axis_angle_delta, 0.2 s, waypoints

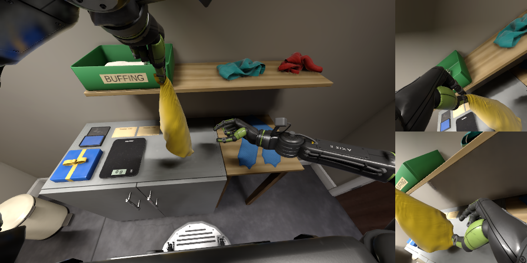R 415 -110 1007, -3 94 -33, 100 5 4, 20, tips 15 22 124, 15 72 125, 6 43 73, -10 40 66, -21 39 59. L 420 53 1236, 22 0 -98, -98 -1 -22, 0, tips 15 -39 125, 17 -52 126, 6 -45 63, -10 -43 56, -22 -42 51. Base. Camera 101 -8 1380, 67 -5 -74, -8 -100 0

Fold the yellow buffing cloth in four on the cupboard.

right position: 0.0 0.4 0.2; rotation: 0.41 0.77 -0.49 2.4; gripper: 1.8; thumb: 0.1 0.3 -0.1; index: 0.1 -0.4 -0.1; middle: 0.0 0.0 0.0; ring: 0.0 0.0 0.0; little: 0.0 0.0 0.0
left position: 0.0 0.0 0.0; thumb: 0.4 -3.9 -2.1; index: 0.7 3.6 -2.1; middle: 0.0 0.0 0.0; ring: 0.0 0.0 0.0; little: 0.0 0.0 0.0
base: 0.0 0.0 0.0
